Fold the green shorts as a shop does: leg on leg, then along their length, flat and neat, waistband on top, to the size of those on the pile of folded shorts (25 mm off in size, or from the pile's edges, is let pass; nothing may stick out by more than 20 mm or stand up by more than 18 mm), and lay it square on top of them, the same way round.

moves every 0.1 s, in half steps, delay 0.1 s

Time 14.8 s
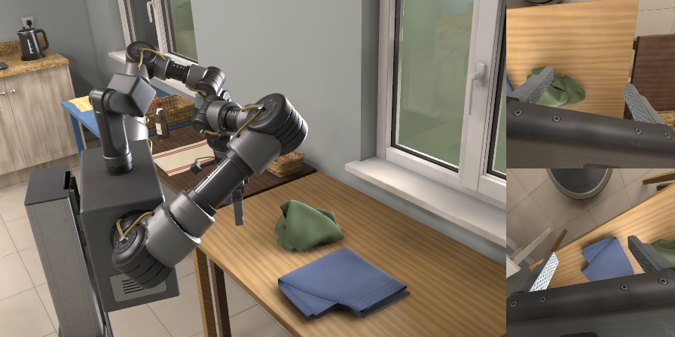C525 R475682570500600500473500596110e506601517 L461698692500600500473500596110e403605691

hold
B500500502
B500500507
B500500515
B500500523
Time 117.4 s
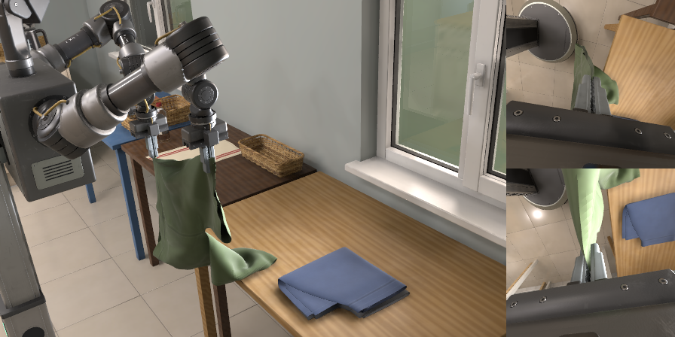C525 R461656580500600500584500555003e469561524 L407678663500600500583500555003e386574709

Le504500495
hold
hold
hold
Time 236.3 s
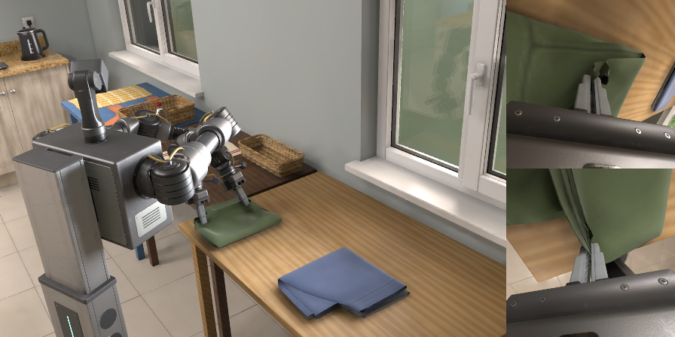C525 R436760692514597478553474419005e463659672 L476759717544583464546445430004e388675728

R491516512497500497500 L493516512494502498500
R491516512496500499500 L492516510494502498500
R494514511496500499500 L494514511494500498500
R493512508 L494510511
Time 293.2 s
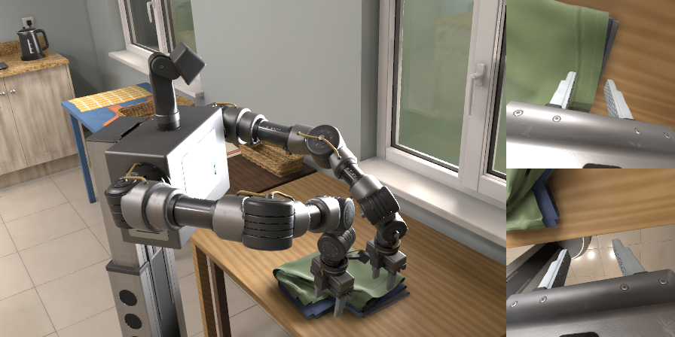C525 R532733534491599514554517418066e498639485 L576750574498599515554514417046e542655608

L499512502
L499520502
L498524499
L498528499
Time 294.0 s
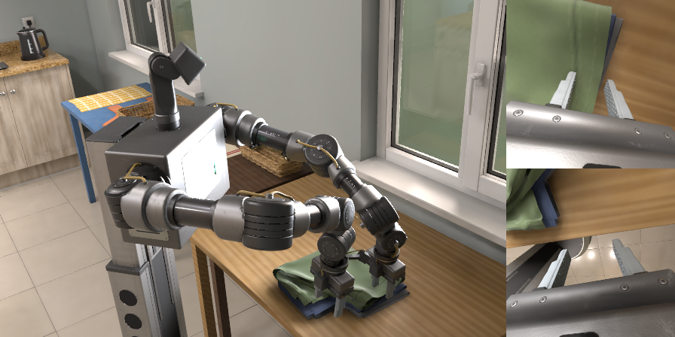C525 R532733534491599514554517418066e498639485 L576759575498599515554514417046e540662606

L500518500
L500512500
R500502500
hold
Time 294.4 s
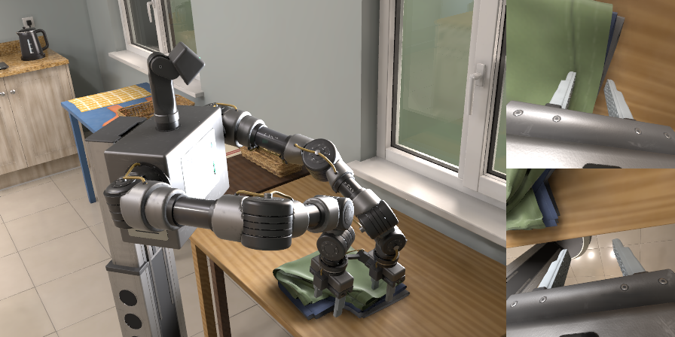C525 R532733534491599514554517418066e498639485 L576760575498599516554514417046e538664605

hold
hold
L496510505498500499479
L495508509
L493506512
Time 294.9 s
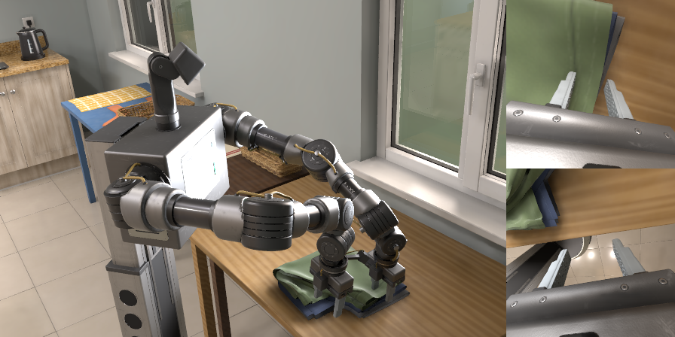C525 R532734534491599514554517418066e498639485 L575760575498599516554514417041e540663606

L495506509e516504521
Le510508514
L497508501500500500500
hold
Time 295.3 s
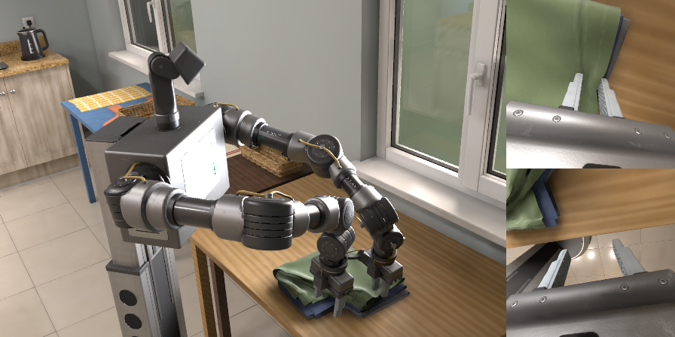C525 R532734534491599514554517418066e498639485 L574759576498599515554514417026e541663609

hold
hold
L496506505500500500490
L493506508500500500490
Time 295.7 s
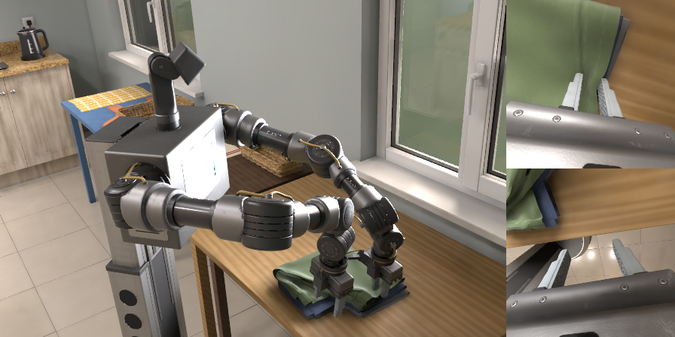C525 R532733534491599514554517418066e498639485 L574759576498599515554514417026e541663609

L491506512500500500490
L491504514500500500490
L493506512500500500491
L497506508499500502492
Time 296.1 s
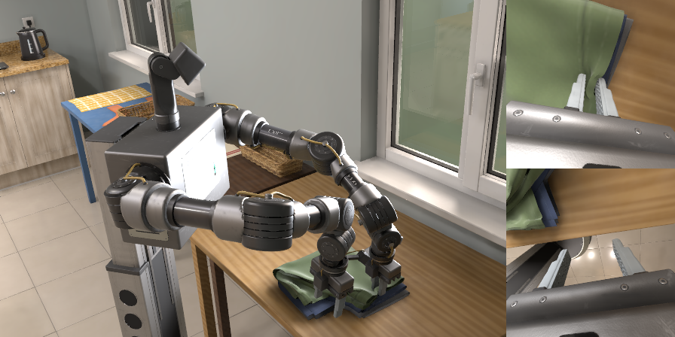C525 R532734534491599514554517418066e498639485 L573759578499599515554513417012e544661612

L499508504501500503494
L499508504502500501494
L499508504502500501494
hold
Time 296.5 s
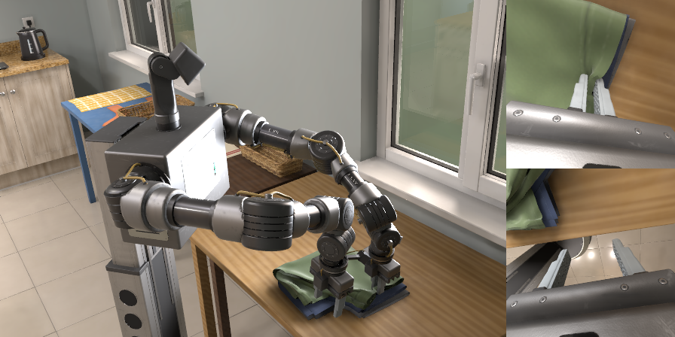C525 R532734534491599514554517418066e498639485 L573759578499599515554514417012e543661612

hold
hold
L497498509
L493484512
L491468520
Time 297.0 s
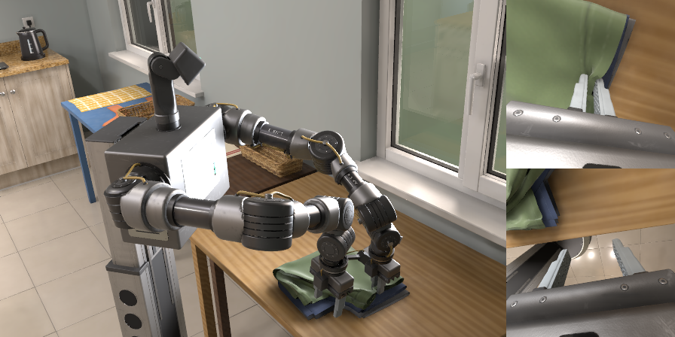C525 R532734534491599514554517418066e498639485 L573759578498599515554514417011e544661612

L488454521
L482448525
L481448527
L480452531
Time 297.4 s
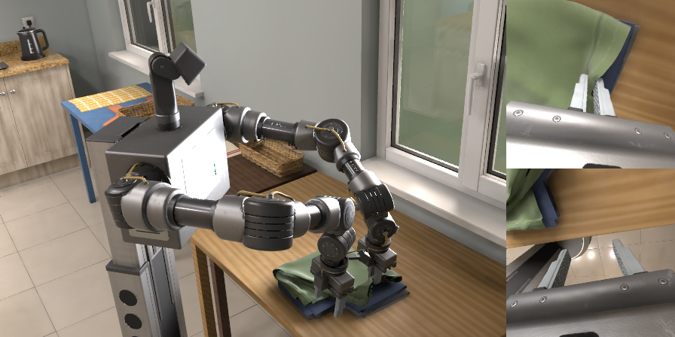C525 R532734534491599514554517418066e498639485 L570750583498599515554514417011e549652622

L479454533e518448545
L477456534e514444543
L475456538e511448545
L473458539e511462547
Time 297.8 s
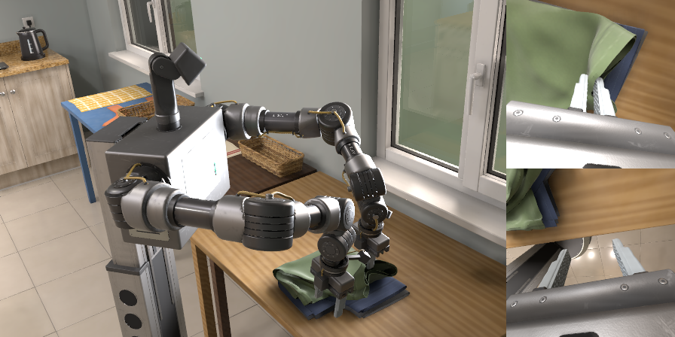C525 R532734534491599514554517418066e498639485 L567742588499599515554514417011e551645629

L475462540e507456545
L477472534e503458533
L481480527e501468526
L488488515e501484515
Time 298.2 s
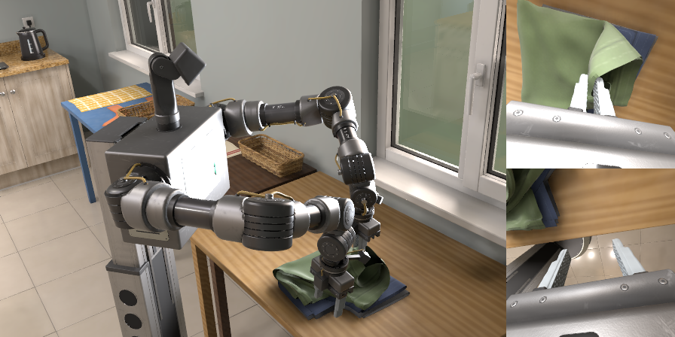C525 R532734534491599514554517418066e498639485 L561734596498599515554514417011e553635638

hold
hold
hold
hold
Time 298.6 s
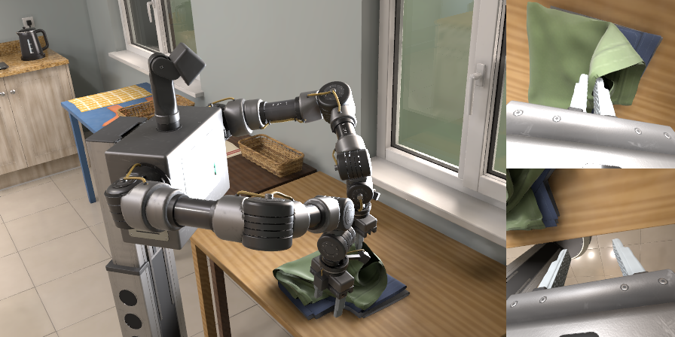C525 R532734534491599514554517418066e498639485 L560733598498599515554514417011e553634639

hold
L502504494
L505512487
L509520476
L511526470
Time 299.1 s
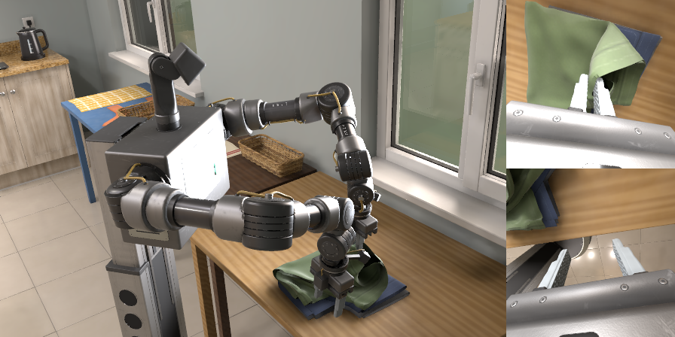C525 R532733534491599514554517418066e498639485 L561734597498599516554514417011e553635638

L512530466
L514532467
L516534468
L517534470
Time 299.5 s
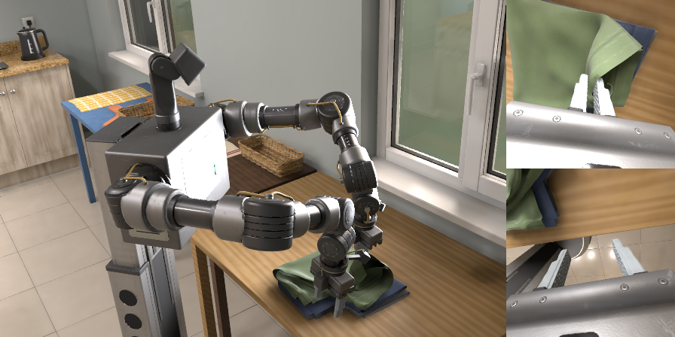C525 R532734534491599514554517418066e498639485 L563740590498599516554515417011e552640630

L517534470
L517534470
L519534473
L520536473
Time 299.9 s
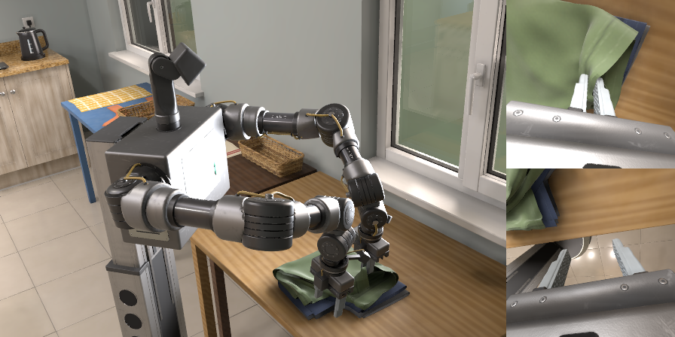C525 R532734534491599514554517418066e498639485 L567747584498599516554515417011e549647623

L523536477
L524534481
L521528484
L515520488
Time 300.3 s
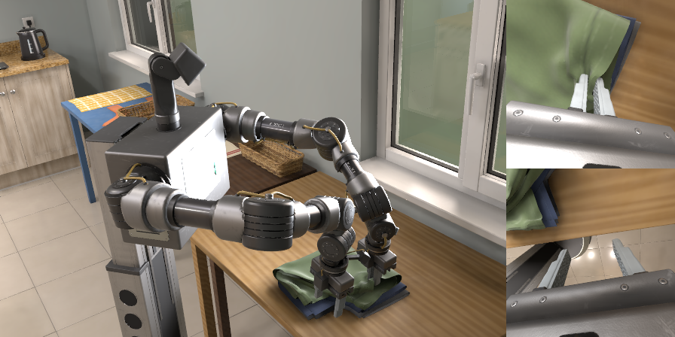C525 R532734534491599514554517418066e498639485 L571754580498599516554515417011e546654615

L507510494
hold
hold
hold
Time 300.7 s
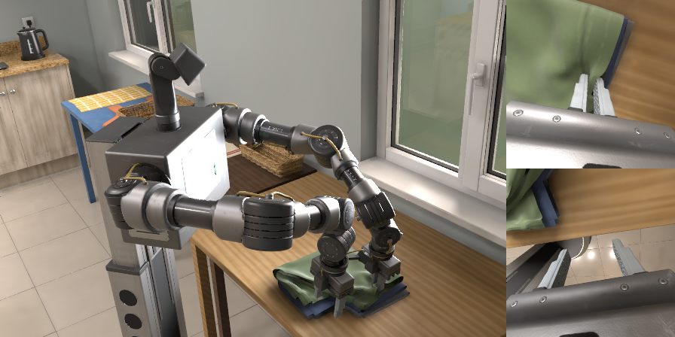C525 R532734534491599514554517418066e498639485 L573756578498599516554514417011e544657612

hold
L501504498500500500540
L503506499500500500540
L501506496498500499540
L503502497498500499540
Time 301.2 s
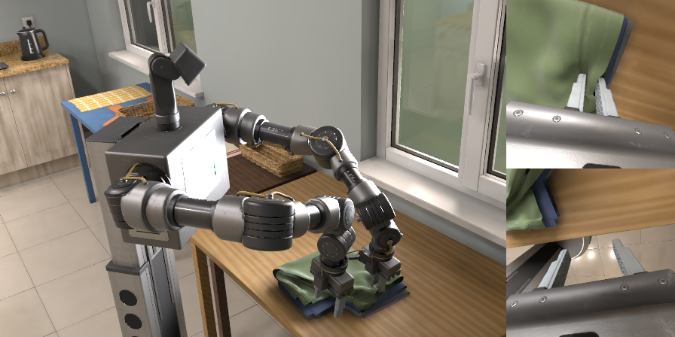C525 R532734534491599514554517418066e498639485 L573757578498599515554514417031e544658612

L501498496498500499539
L503494497
L502488494499500497500
L501488496
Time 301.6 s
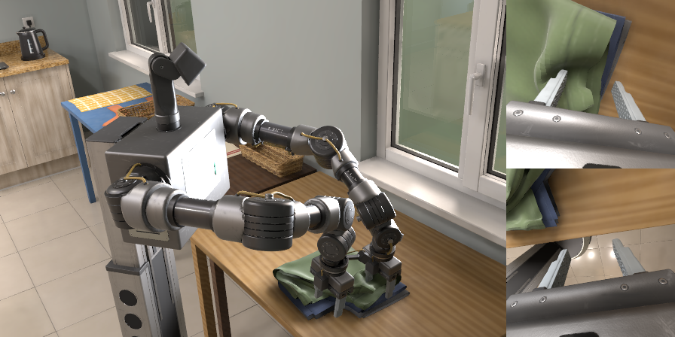C525 R532734534491599514554517418066e498639485 L574756577499599514554513417070e544657612

L501492498
hold
hold
hold
L505494493
